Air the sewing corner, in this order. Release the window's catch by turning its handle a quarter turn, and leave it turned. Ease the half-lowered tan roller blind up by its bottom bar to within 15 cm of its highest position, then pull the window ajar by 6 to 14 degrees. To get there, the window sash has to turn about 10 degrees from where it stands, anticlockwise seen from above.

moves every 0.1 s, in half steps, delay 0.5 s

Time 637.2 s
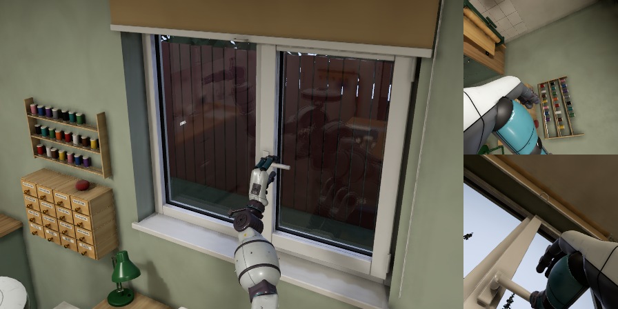C522 R537688674553491584495400492038t522529653i530587654m505587654e518759523 L231680637581487557551469420119t521514652i530370654m506370654e208788547

R511498517
hold
R499498498
hold
hold
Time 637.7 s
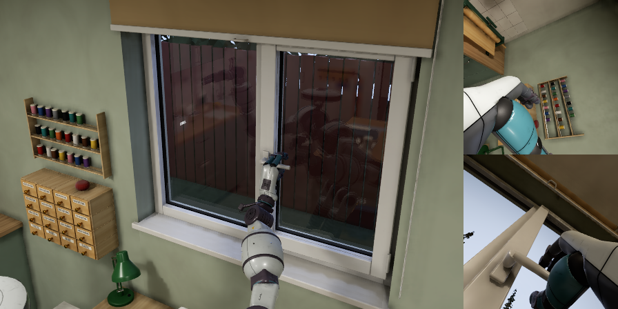C522 R546689687553491584495400493038t521529653i530587654m505587654e515757535 L231680637581487557551469420119t521514652i530370654m506370654e208788547

hold
Rt500504500i500498500m500497500
Rt500507500i500494500m500493500
Rt500510500i500491500m500490500
Rt500511500i500490500m500489500
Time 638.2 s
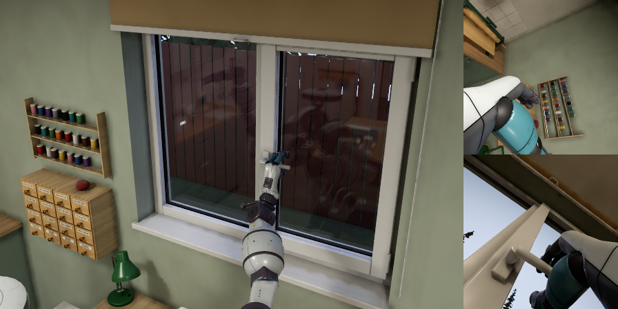C522 R546688689553491584495400493038t522529653i530587654m505587654e514756536 L231680637581487557551469420119t521514652i530370654m506370654e208788547

Rt500510500i500490500m500493500
Rt500507498i500495499m500497499
Rt500499500i500500501m500499500
Rt500501500i500499500m500497500
Rt501507498i500495498m500497499
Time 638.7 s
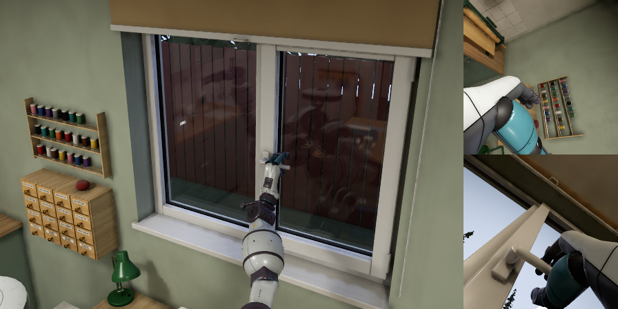C522 R546688689553491584495400493018t522539653i530578654m505577655e514756536 L231680637581487557551469420119t521514652i530370654m506370654e208788547

Rt502523492i499484494m501493497
Rt499499501i500499501m500499501
Rt500503499i500498500m500499500
Rt500493503i500504502m500502502
Ri500503501
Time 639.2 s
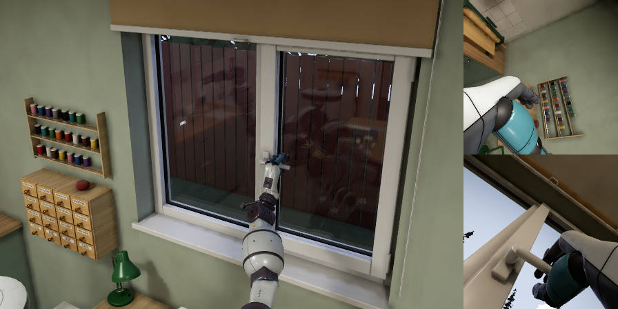C522 R546688689553491584495400493001t522549652i530569653m506571653e514756536 L231680637581487557551469420119t521514652i530370654m506370654e208788547

R497500495500498500500
R494500489500496500500t500498500
R491500480500494500500
R489500472500494500500
R487500468500492500500
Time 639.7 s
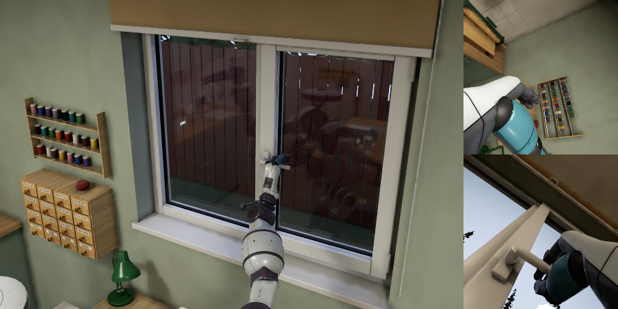C522 R546689689553491584495400493003t522547653i530570655m506570655e514756536 L231680637581487557551469420119t521514652i530370654m506370654e208788547

R486500469500490500500
R485500467500490500500
R486498465500490500500i500499500e510514463
R485498463500490500500i500498499m500499499e511516465
R486498462500490500500t500502500e511516465
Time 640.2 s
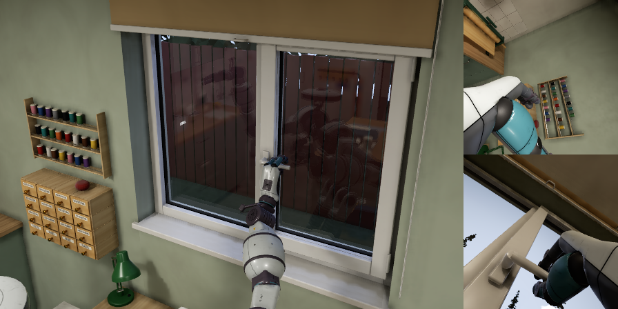C522 R544689683549491587496400492005t522545653i530571655m506570655e516757530 L231680637582487557551469420119t521514652i530370654m506370654e208788547

R488496465500490500500i500497499m500498498
R491502471500492500500
R493502479500494500500t500505499i500498500
R494500485500494500500
R496500493
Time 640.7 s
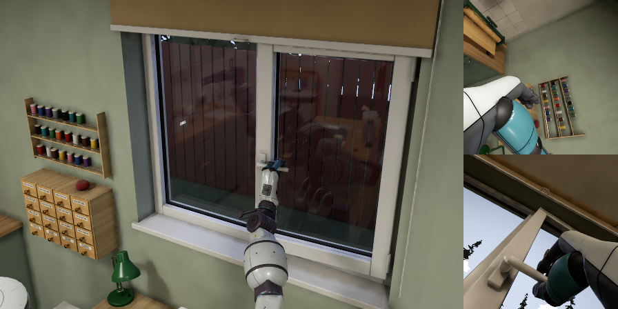C522 R539688674541492591497400492008t521543654i530571655m506571655e519761520 L231679637581487556551469420119t521514652i530370654m506370654e208788547

Rt500504499
Rm500498500
hold
Rt501504499i500498499
Rt501500499i500501499m500502500
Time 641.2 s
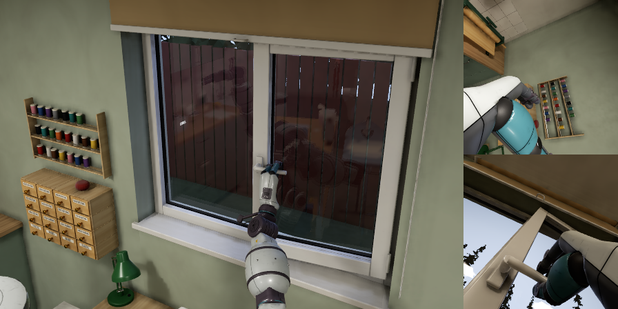C522 R538689669535492593497400492006t521545654i530571655m506571654e520762514 L231680637582487557551469420119t521514652i530370654m506370654e208788547

R499500498t501496499i501506499m500507500
Rt501491499i501511499m500512500
Rt500486499i500513500m500512500
Rt500488500i499511501m500510500
Rm500505500
Rt500497501
hold
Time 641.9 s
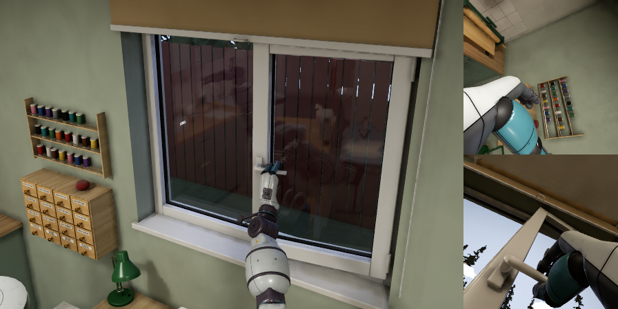C522 R537689669535492593497400492016t522541653i530576654m506577654e520762514 L231680637581487557551469420119t521514652i530370654m506370654e208788547

R498500492
R491502480
R487504464
R482504450
R477508440
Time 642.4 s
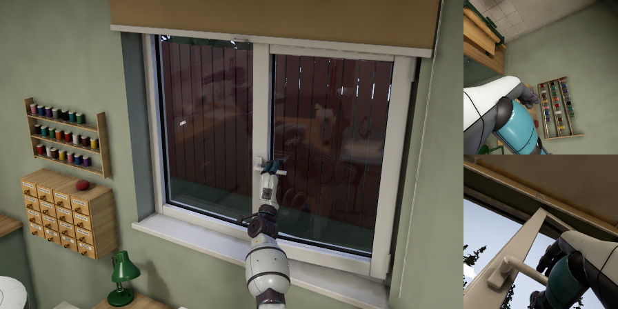C522 R538689669535492593497400492038t521529653i529587655m506587654e520762514 L231680637581487557551469420119t521514652i530370654m506370654e208788547

R473514433
R472520427
R471524420e498526424
R470526419e495528419
R471526425
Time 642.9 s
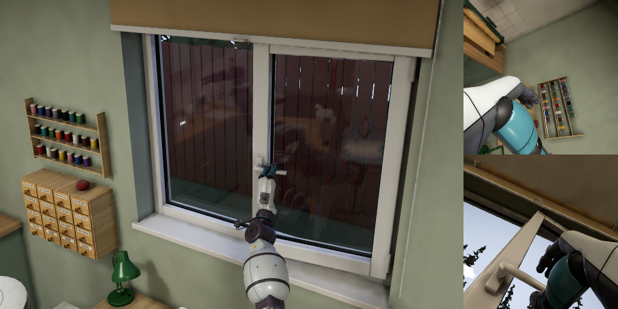C522 R534690658536492593497400492038t521529653i529587655m506587654e521765504 L231680637582487556551469420119t521514652i530370654m506370654e208788547

R478522442
R484514461
R491508480
hold
R500502500
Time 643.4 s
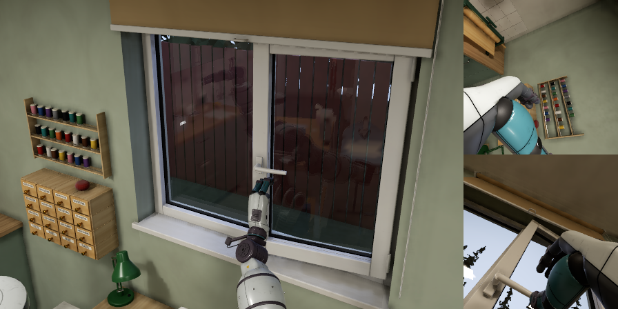C522 R526696637536491593497400492038t521529653i529587655m506587654e520770483 L231680637582487556551469420119t521514652i530370654m506370654e208788546

hold
hold
hold
hold
hold
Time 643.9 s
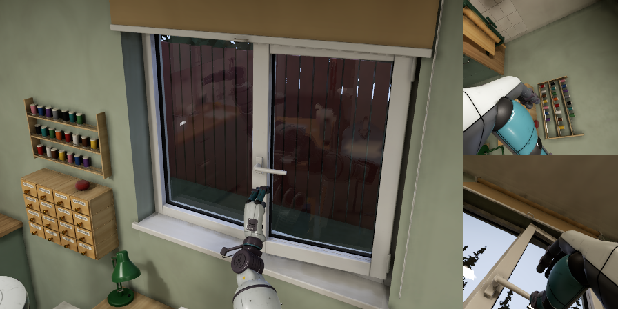C522 R523698632535492593497400492038t521529653i529587655m506587654e519772477 L231680637582487557551469420119t521514652i530370654m506370654e208788546

hold
hold
hold
hold
R500500500
hold
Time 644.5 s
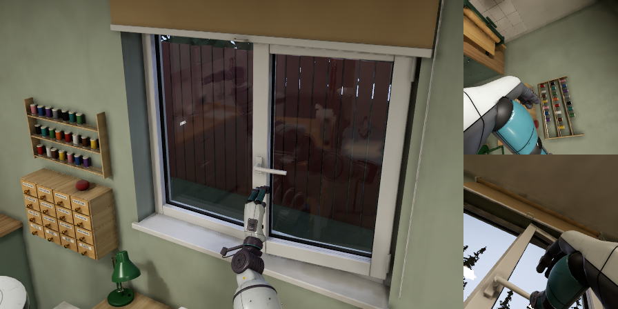C522 R523698632535492593497400492038t521529653i529587655m506587654e519772477 L231680637581487557551469420119t521514652i530370654m506370654e208788546

hold
hold
hold
hold
hold
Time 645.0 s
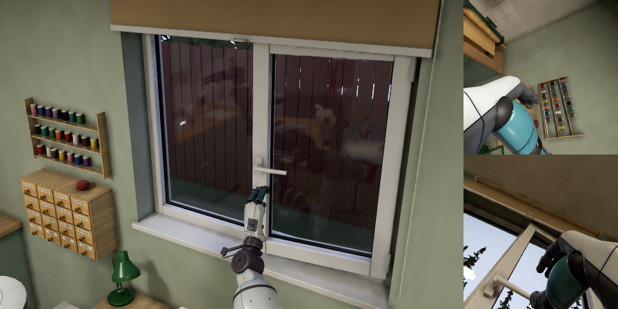C522 R523698632535492593497400492038t521529653i529587655m506587654e519772477 L231680637581487557551469420119t521514652i530370654m506370654e208788546

done
